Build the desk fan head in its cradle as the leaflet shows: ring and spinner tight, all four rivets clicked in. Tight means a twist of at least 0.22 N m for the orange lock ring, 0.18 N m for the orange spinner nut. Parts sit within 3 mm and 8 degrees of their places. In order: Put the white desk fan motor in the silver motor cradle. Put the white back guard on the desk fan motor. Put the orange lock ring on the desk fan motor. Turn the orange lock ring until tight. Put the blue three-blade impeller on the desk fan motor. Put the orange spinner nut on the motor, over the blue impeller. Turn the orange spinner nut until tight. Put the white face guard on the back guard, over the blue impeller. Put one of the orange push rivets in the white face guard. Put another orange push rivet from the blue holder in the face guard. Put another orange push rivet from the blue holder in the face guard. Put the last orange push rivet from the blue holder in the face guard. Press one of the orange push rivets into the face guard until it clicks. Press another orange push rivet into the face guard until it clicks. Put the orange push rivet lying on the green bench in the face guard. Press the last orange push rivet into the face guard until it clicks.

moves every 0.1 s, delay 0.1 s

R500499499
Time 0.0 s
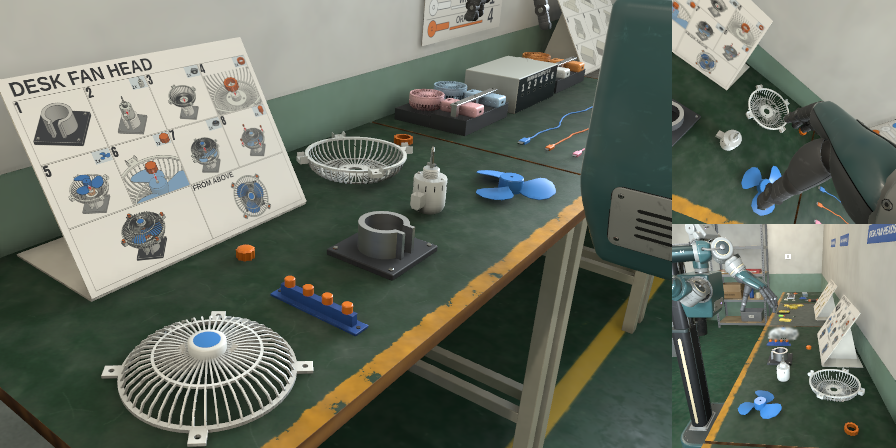C526 R564536513501600499421501562096t515488623i521606624m504606625r487607622l472604602e662493474

hold
Ri501500500r500489501l500498501
R499500498i502500500m501500500r500458494l502476507
Rm502500500r502437467l506446496
Rr503451448l507440468
Ri501500500l505464455
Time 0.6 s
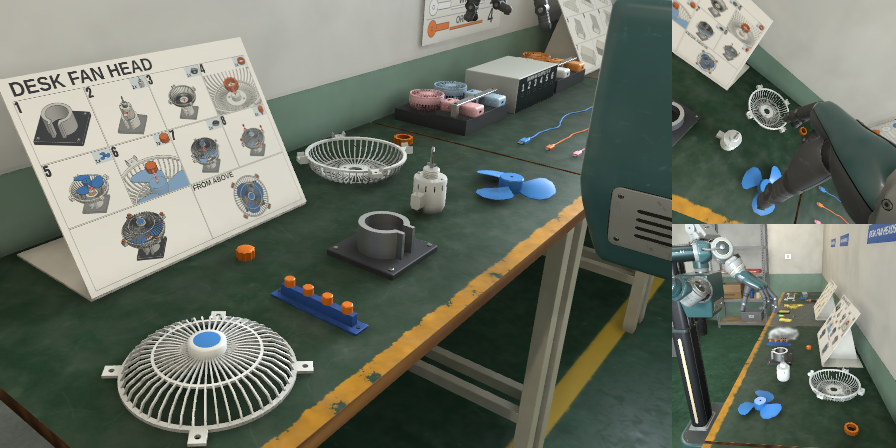C526 R564536513500600499421501562096t515488623i523606624m506606625r489542589l477548596e661493474

Rl501491466
Rl500501485
Rr500501495
Rl500500497
R501499499
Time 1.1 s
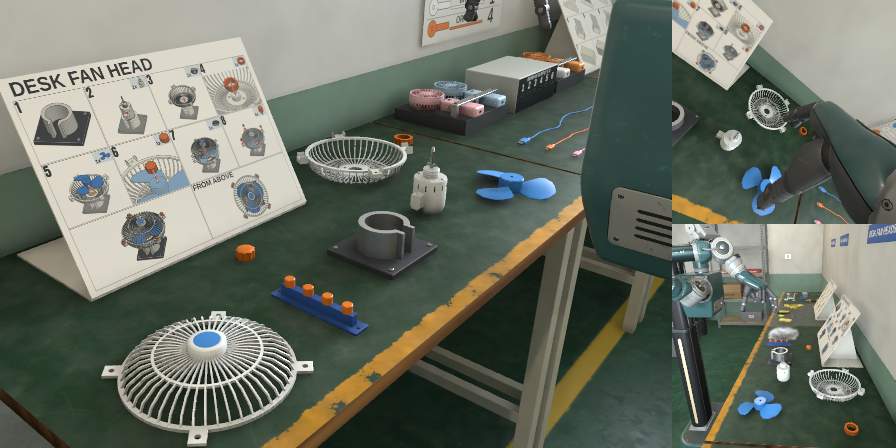C526 R564536513501600499421501562096t515488623i524605624m506606625r490540567l479539560e661493474

R503500500500501501500
R505500501500502501500e506510500
R507500501499502501500e507514501
R507500502499502501500e507515501
R508501502499502501500e508517501
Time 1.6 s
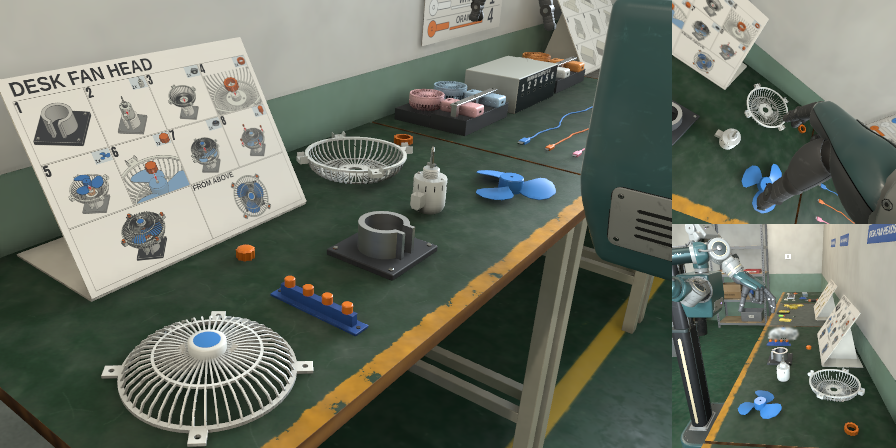C526 R567536514499600498423500564096t515488623i524605624m506606625r490540566l478539559e664498474

R508502501499502502500e508519501
R508503501498502502500e508521502
R508504501498502502500e506523503
R506504501498502502500e505525504
R504504500498502501500e503525506
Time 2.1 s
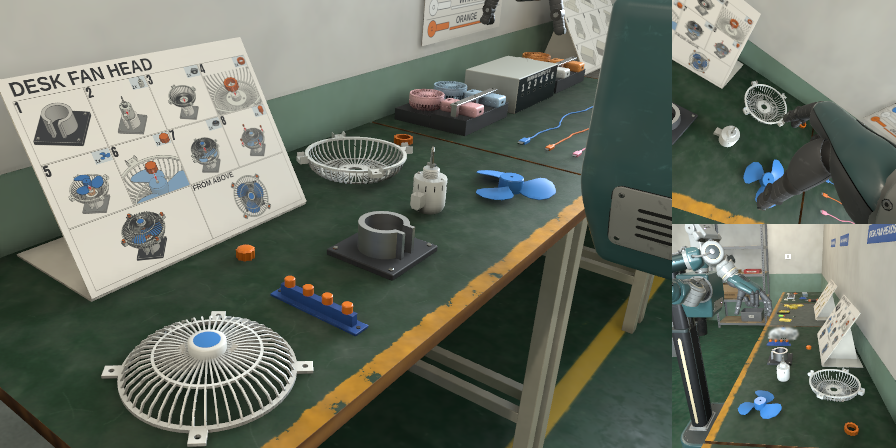C526 R571538515494600495426499567096t515488623i524605624m506606625r490540566l478539559e668510475

R502504499498501501500e500525508
R499504498e499525509
R498503498499499501500e496522509
R496502498e496520509
R495501498500499500500e493519511
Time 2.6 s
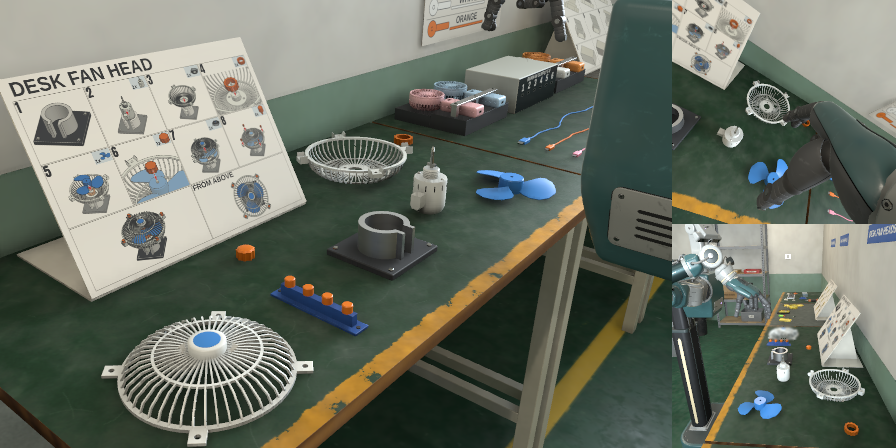C526 R571540515492599492426499567096t515488623i524605624m506606625r490540566l478539559e666522480

R493500496500498499500e492517512
R492499496501498498500e491512512
R492498497501498498500e490509512
R493496497502498498500e490507511
R493495497503498498500
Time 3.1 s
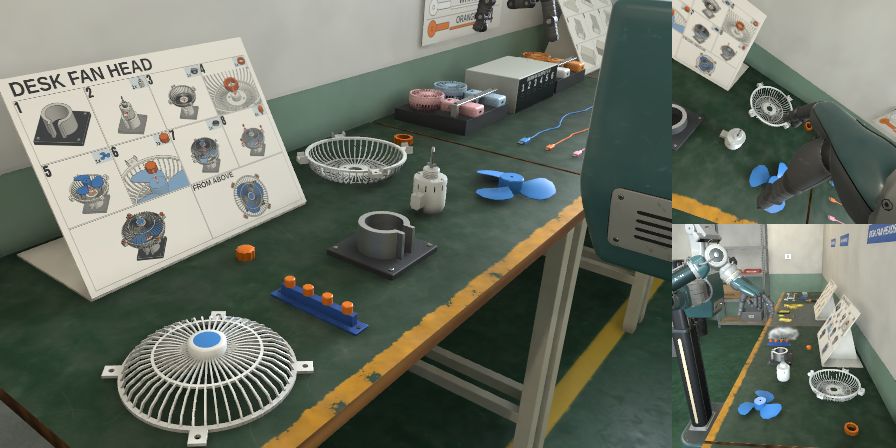C526 R567540514495600493423500564096t515488623i524605624m506606625r490540566l478539559e660529487

R494494496503498498500
R495494497502499498500
R496494497502499498500
R496495498503499498500
R497496498
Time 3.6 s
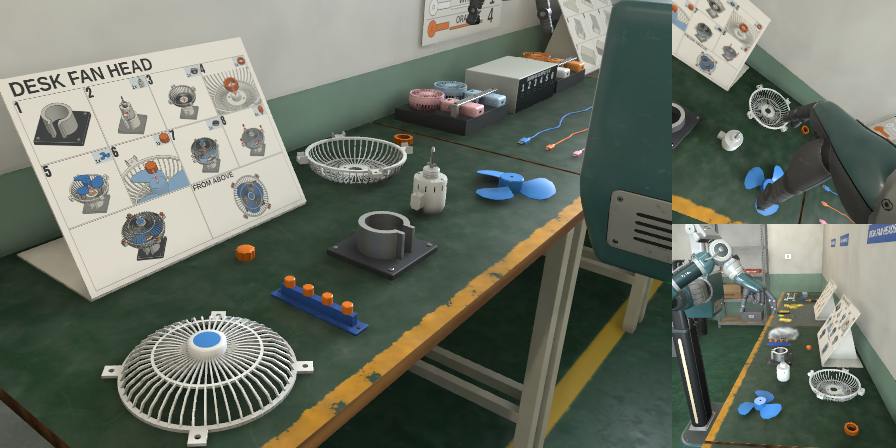C526 R564537513499600498422500562096t515488623i524605624m506606625r490540566l478539559e656528491

R498496497502500499500
R499496498
Re498501502
hold
hold
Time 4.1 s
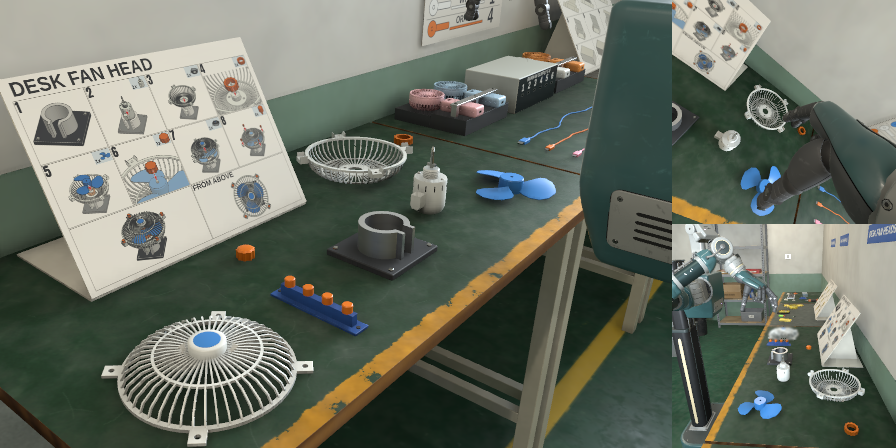C526 R564536513500600500422500562096t515488623i524605624m506606625r490540566l478539559e654528493

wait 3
R500499497
R500499496
hold
hold
R493511500501499500500t500501500i500497501m500499500
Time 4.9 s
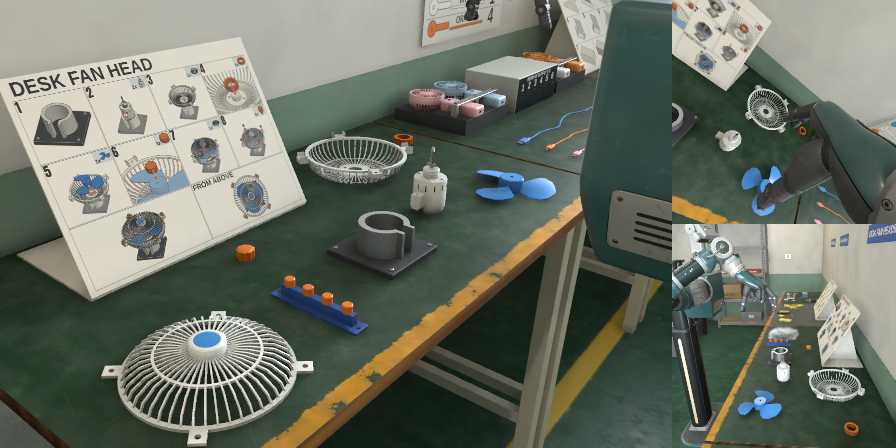C526 R563536513500600500422500562096t515488623i524605624m506606625r490540566l478539559e654528493

R486525501t500506501i500490501m500493500
R479540502500499499500t500511501i500487501m500488500
R474548502t500508501i500495500m500488500
R467549503500499500500t500506500i500496500m500495500
R463546504500499501500i500501500m501500500
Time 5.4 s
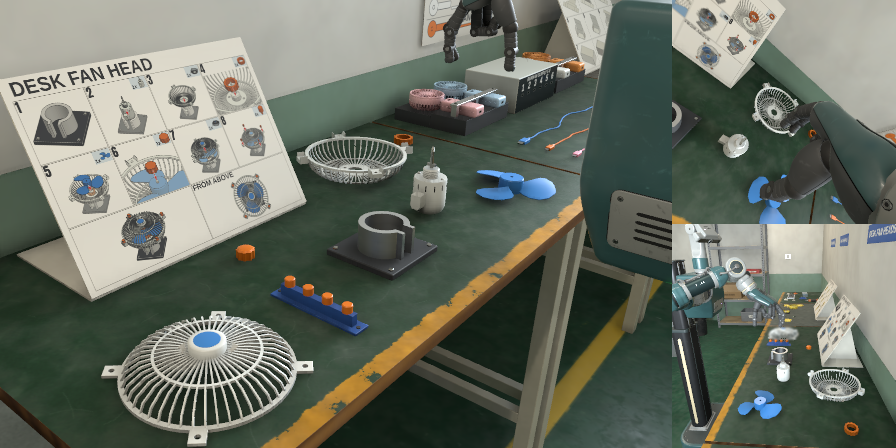C526 R552557514501600500421501561080t515499624i524594626m506593625r490540566l478539559e651528495

R469549503501499501500t500512501i500494500m500495500r500500499l501501499
R480552502501499501500t500502500i500499500m500498500r500501500l501500500
R491544500t500510500i500496500m500495500r500500499
R497532499t500497500i500501500m500501500r500500501l500500501
R500517499t500496500
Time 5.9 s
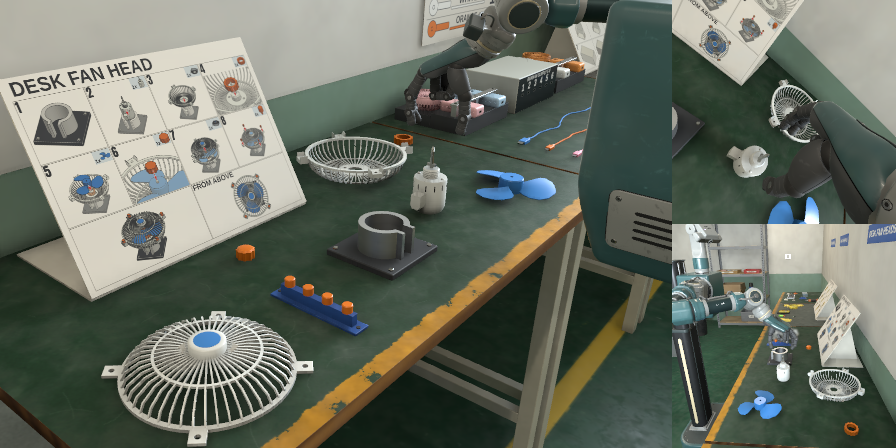C526 R542581516500600500420500560067t515508625i524590626m506590625r490540566l479539559e644531499

R500506499
hold
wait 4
R500498499
hold
R500499499
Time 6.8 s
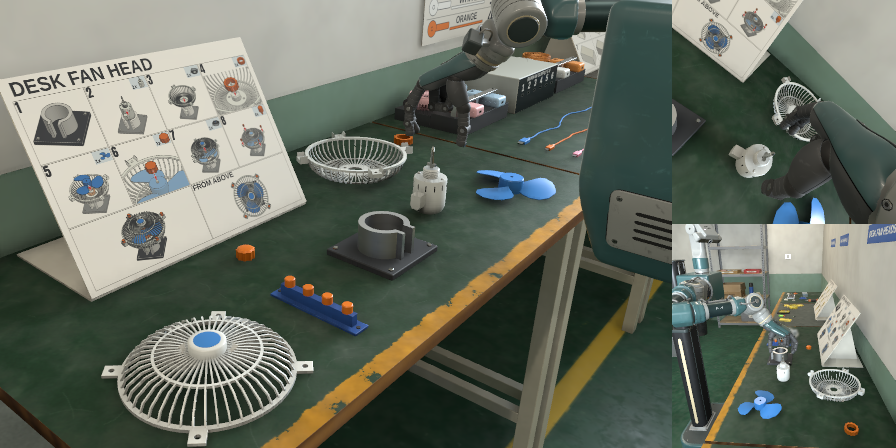C526 R542582516500600500420500560074t515502625i524591626m506591625r490540566l479539560e645532499

hold
hold
R500508499
R500518500
R500525500
R500529500
